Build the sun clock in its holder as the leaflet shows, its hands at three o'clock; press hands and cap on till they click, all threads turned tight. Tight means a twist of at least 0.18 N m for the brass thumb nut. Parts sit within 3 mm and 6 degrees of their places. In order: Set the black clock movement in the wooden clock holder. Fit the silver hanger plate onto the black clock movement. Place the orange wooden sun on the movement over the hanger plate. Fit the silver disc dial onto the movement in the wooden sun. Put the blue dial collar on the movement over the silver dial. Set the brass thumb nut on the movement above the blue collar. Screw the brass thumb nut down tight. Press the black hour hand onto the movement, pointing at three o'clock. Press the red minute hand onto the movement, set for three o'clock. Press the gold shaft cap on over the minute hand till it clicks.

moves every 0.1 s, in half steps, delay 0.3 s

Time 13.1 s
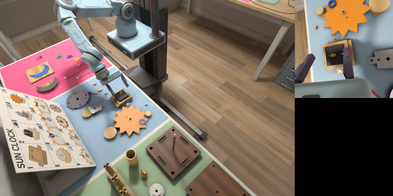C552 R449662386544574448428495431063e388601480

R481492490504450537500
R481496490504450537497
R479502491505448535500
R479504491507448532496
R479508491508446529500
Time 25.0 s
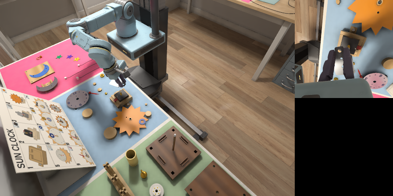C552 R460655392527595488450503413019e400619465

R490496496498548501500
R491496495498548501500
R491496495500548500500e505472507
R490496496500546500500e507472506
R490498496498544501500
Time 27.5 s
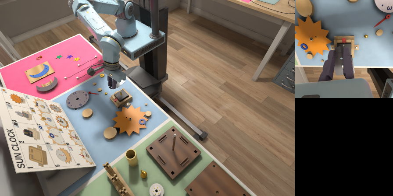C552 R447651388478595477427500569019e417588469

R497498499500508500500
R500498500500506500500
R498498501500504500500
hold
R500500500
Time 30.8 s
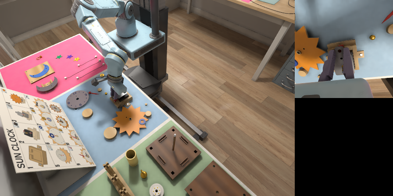C552 R446669388474594479436500577019e418595464

R500516500
R500510500
R500504500
hold
hold
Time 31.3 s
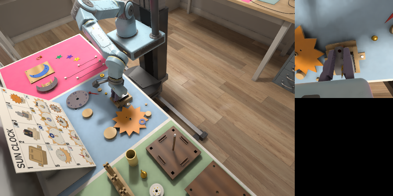C552 R446672388474594479436500577019e417598463

R500504500
R500506500
hold
hold
R500504500500500500510
R500504500500500500509
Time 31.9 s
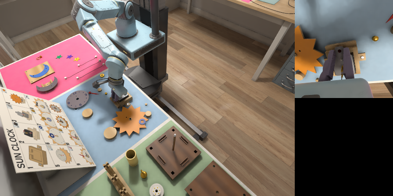C552 R446673388474594479436500577019e417598463

hold
hold
R498494501
R497488503
R498472505500500500508
R497452503
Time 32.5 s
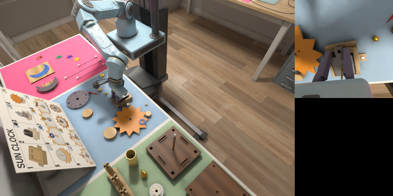C552 R446673388474594479436500577028e417598463

R497452503
R499474503
hold
hold
hold
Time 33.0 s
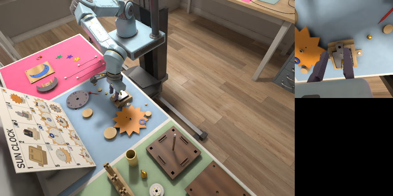C552 R445664389474594479436500577036e417592466

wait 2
R532498467492492507505e528516480
R564496435485482517510e562532462
R583502423482478520500e582536458
R581508424481478523504e589544459
R579514424481480523500
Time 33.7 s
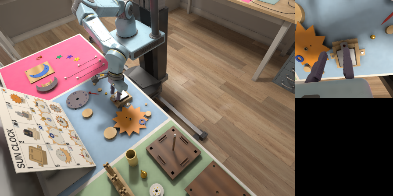C552 R454664380469590470430500572046e424596462

R579520424483480522500
R570524433484482519500
R561526443486486519500
R538516465490492513500
R514506488495496504503
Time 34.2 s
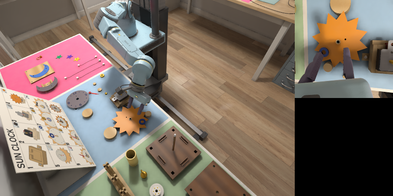C552 R473668363461579453420496560050e448610453

hold
hold
hold
hold
R503522492498500501489
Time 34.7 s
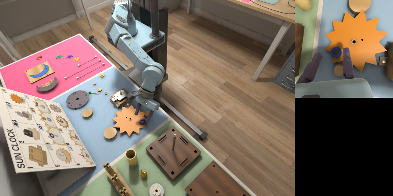C552 R477670359459575448418494557053e455614452

R505542487498500501488
R508542488
R505524496
R504512498
hold
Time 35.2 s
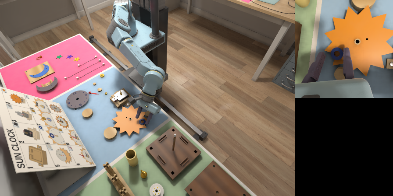C552 R478676357459575448418494557041e458620451

hold
R500498500500500500482
hold
hold
hold
hold
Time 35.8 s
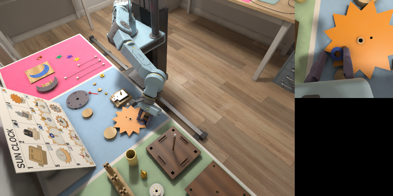C552 R479678356459575448418494557038e458621451

hold
hold
R500490500500500500490
R500478500
R498468501
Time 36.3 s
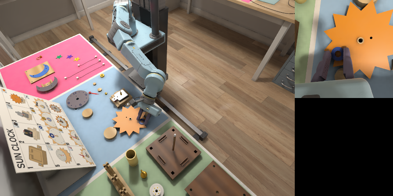C552 R479678356459575448418494557030e458621451

R498468501
R500478500
R500492500500500500503
R500500500
R499500498
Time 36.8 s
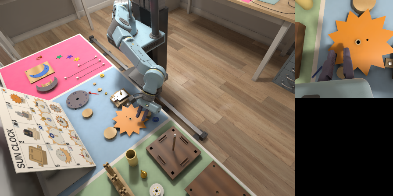C552 R479671356459575448418495557020e458617451

hold
hold
hold
hold
hold
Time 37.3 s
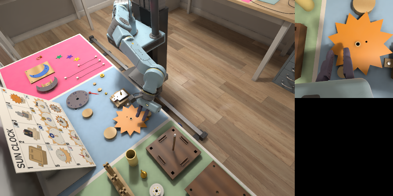C552 R479671356459575448418494557023e458617451

hold
hold
hold
hold
hold
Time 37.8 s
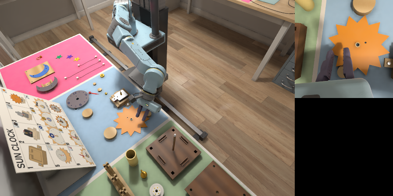C552 R479671356459575448418494557023e458617451

hold
hold
hold
hold
hold
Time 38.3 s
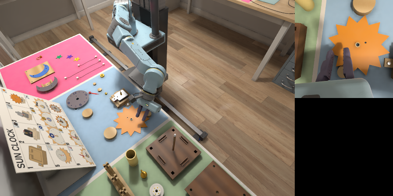C552 R479671356459575448418494557023e458617451

hold
hold
R483494507497510499504
R467488514496522500508
R458488519493526499500
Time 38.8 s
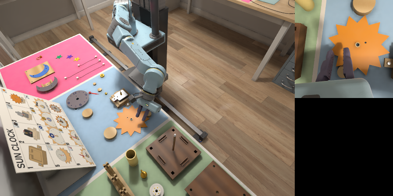C552 R478671356458575448418495558023e458617451

R463496520493526499503
R460502518494526500500
R464508517494524500500
R478506509496514500500
R493502503
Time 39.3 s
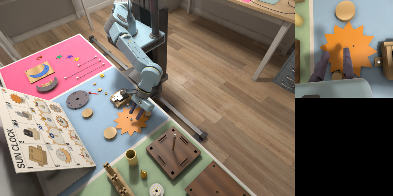C552 R469669361448572454433499574034e455613452

R500500500500502500500
hold
hold
R503516497500500500493
R506532493500498500489
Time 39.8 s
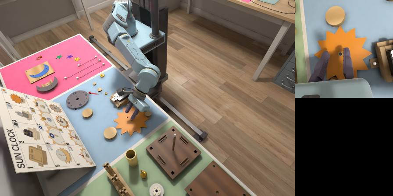C552 R466670362445571456438500578034e454612452

R508538493
R506530493501500502500
R505520496
R506516498
R501508497
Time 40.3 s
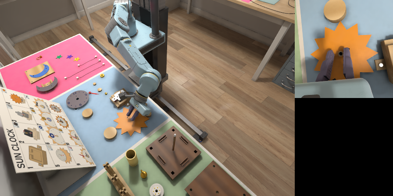C552 R467677360445571456438500578023e456618451

hold
hold
R500500500500500500477
hold
hold
hold
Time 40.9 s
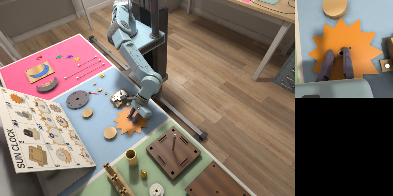C552 R467679360445571456438500578023e458620451

hold
hold
R500498500
R500488500
R500478500
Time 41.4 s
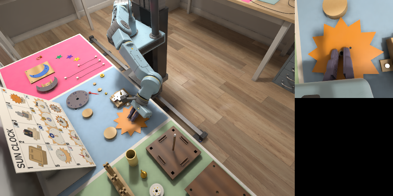C552 R468679360445571456438500578012e458620451

R498468501
R500466500
R500476500
hold
hold
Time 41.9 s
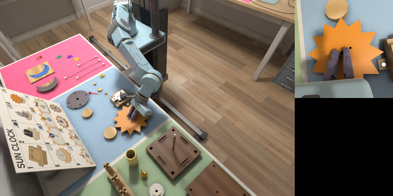C552 R467674360445571456438500578012e457616451

R493474514503484497500
R485450528507466495500e414420522
R477438540508458493500e394412532
R481458544508450493500e389424541
R478466552509442494500e380434549
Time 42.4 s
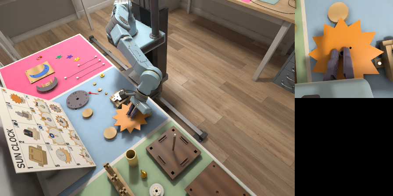C552 R467668362449572453431499573012e448607454

R474472558505436496500e374450556
R476482557500434496500e377468559
R476488562497432497500e374484562
R477494559493434499500e380502562
R477508559489434500500e384522560
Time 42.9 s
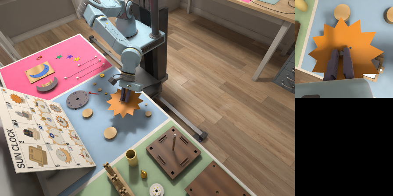C552 R460658377485577438403500523012e417592467

R477514555487442499500e397534555
R488508533491466499500e438524534
R496504512497488499500
R503502501
hold
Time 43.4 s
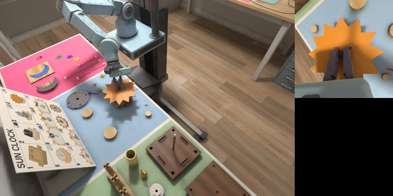C552 R454659390518571432403500474012e391596480

hold
R500502500
R501508502
R501516502
R501518502
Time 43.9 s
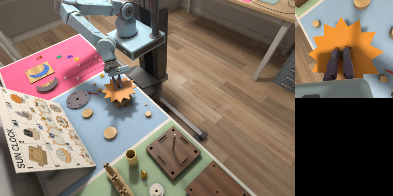C552 R454659391520571432404500472012e390596480

R500516500
R502508499500498500500
hold
hold
hold
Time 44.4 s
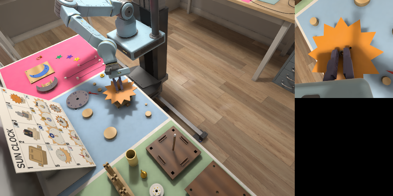C552 R455663391520571433404500471012e390599479

R498508501
R498514501
R498512501
R500504500
hold
hold
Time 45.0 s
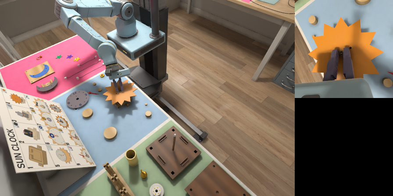C552 R454665391520571433404500471012e389600479

R500502500
R500506500
R500508500
R500508500
R501506502
hold
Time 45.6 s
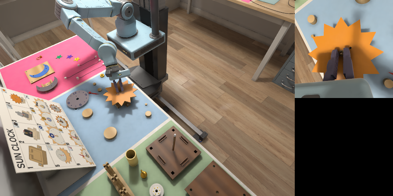C552 R454666391520571433404500471012e389601479

R500500500
hold
R500502500
R500510500
R500518500
R500522500e495524493
R501520502e497524493
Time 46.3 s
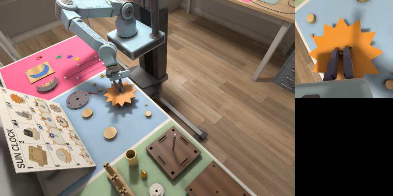C552 R454667391520571433404500471012e389602478

R500512500
hold
hold
R500506500
R500502500503500501510
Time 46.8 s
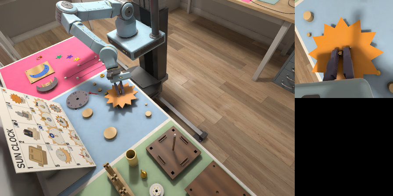C552 R455670391520570432404500471012e388605477

hold
hold
hold
R500500500
R497494499500500500500
R497482497497500499507
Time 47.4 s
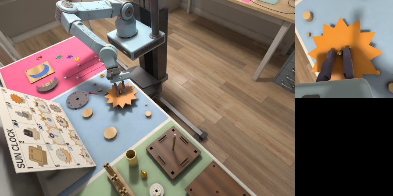C552 R454670391520571433404500471022e389605477

R495462498
R495448498e504462516
R497462499
hold
hold
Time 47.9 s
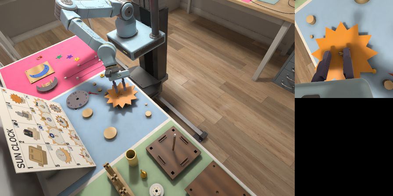C552 R453663391521570432404500471030e389599480

R472486501504516500509
R447474502511530500514
R436474502511538500500
R436488502511538500510e510468513
R439492503508538499500e509474511
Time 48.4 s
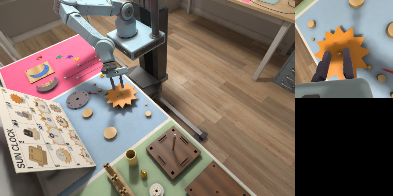C552 R446658391511573433401501485043e390593482

R437496504506538500504e512476508
R437498504505540502500e515478505
R439502503505540502504e513482501
R439504503503540501500
R437506504501538502504
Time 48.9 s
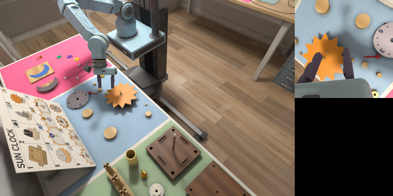C552 R431656392489578438402501518052e393586485

R437508504500538504500
R441510504500538504504
R439514505497540503500e511502489
R438516506495540504506e508508488
R438522506496538506500e509512485
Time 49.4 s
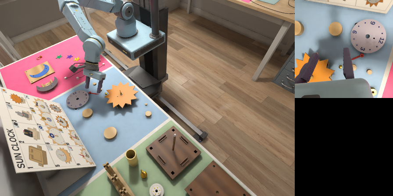C552 R414658392466578447415499552065e397583484

R441528504494536507500e510516481
R443540504492536507500e505524476
R452546504493530505500
R473530502497518503500
R490512502499506503500
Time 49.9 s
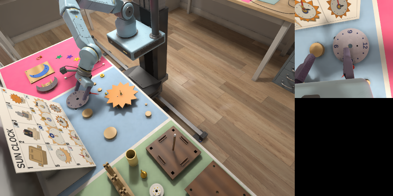C552 R397666394445573459439499579071e399587480

hold
hold
R504518494500500500495
R507534491497500499491
R509538490
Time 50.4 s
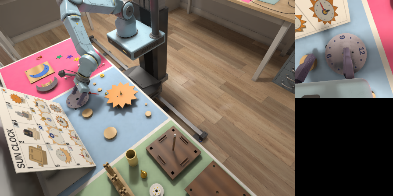C552 R394670394441571462445499584071e399589477

R506530493
R505522496
R502512499
R500502500
hold
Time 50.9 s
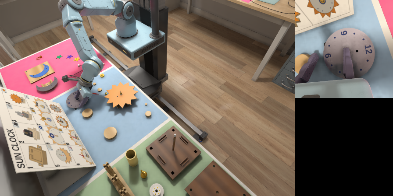C552 R395678392441571461445501584062e400595474

R500502500500500500488
hold
hold
hold
R500500500
R500492500
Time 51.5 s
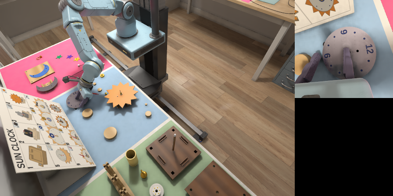C552 R395678392441571461445501584050e400595474

R500480500e497492508
R500468500e498484512
R498466501e500482511
R500478500
R500492500
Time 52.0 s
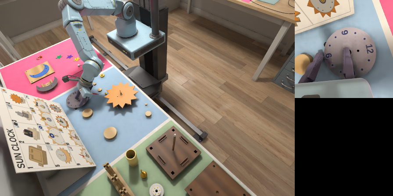C552 R395675392441571461445501584050e400593475

hold
R500500500
R500504500500500500511
R500522500
R498540501500500500511
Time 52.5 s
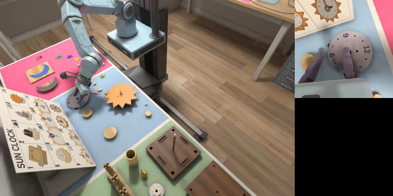C552 R395671392441571461445501584050e400591476

R498536501
R499520503
hold
R500502500
R500500500500500500488
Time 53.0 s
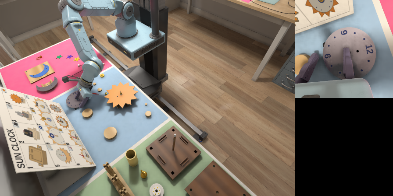C552 R395678392441571461445501584061e400595474

hold
hold
hold
R500498500
R500490500
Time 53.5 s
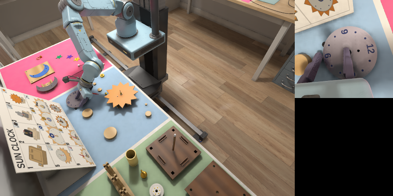C552 R395678392441571461445501584052e400595474

R500478500
R500468500
R500466500e498484512
R500478500
hold
hold
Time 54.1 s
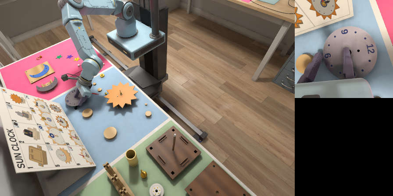C552 R395673392441571461445501584051e400591476

hold
R519458503502490499500
R538420508504480498500
R556418516505472496500e501442540
R567444516506466493500e494456539
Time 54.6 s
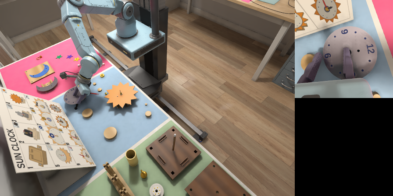C552 R396668392443572460443500582051e401588478

R572462518507464495500e494468533
R574472517505462496500
R572482518503462497500
R575486519503460497500
R577494518501462497500e490496513
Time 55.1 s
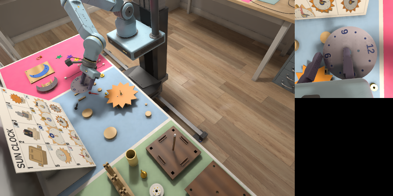C552 R414653397460575448420499561051e400577487

R572498518499462498500e487502510
R574504517497462499500e487506505
R575508519497462499500e489510500
R574514517496462500500e487516495
R575520519494460500500e487524488
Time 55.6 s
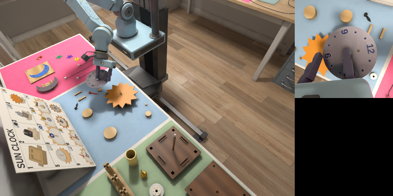C552 R435651403482576437404500528051e398575491

R575532519494462500500e485536480
R572544518494464500500e483550470
R555556514494472500500e483560464
R536562509494482500500e484564466
R517542506e489544479
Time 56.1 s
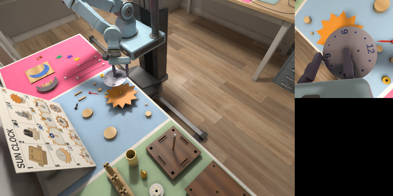C552 R455658408505572431400500492051e395583486

Re497516493
R500500500
hold
hold
hold
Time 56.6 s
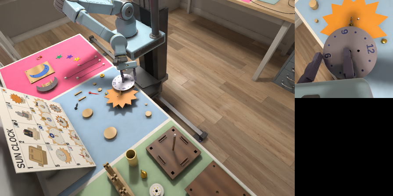C552 R460667409511570430401500484051e392592481

R498508501501500497500
R498516501
R500516500
R503510501500498500504
hold
R498502501500500500506
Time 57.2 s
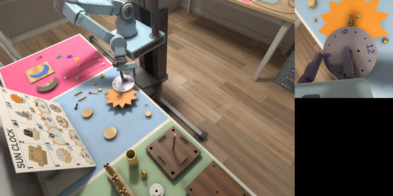C552 R460669409512571430401501484052e392594480

hold
hold
R499492498
R497484499
R496468500
